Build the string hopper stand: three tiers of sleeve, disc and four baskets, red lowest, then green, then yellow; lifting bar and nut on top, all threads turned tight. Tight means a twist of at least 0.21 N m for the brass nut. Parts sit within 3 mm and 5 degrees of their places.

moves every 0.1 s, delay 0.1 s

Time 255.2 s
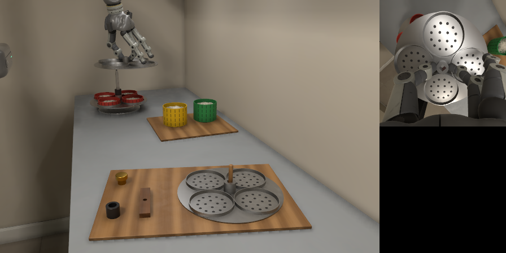C519 R434544592511596524591500459024t500475675i530599675m500522677r470600675e376414517

R474496545
R475499544501498500500
R478501540501498500500
R483503531500498500500
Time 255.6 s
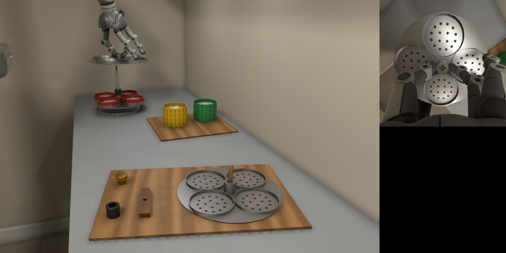C519 R423543612510596525593500462024t500475675i530599675m500522677r470600675e373417526

R488503520
R494501509
R499499502
hold
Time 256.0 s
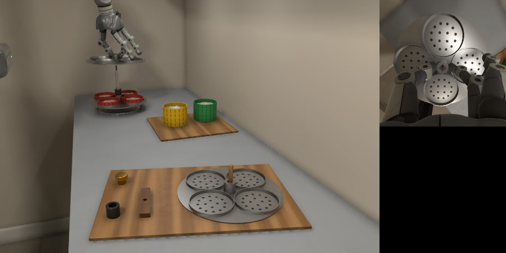C519 R418545620510596525593500464024t500475675i530599675m500522677r470600675e372420533

hold
hold
hold
R500498499
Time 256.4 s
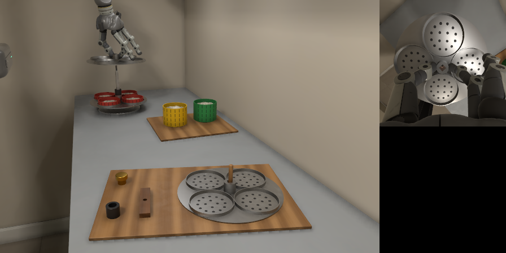C519 R418545620510596525593500464024t500475675i530599675m500522677r470600675e372420533

hold
R500498499
hold
R500498499
hold
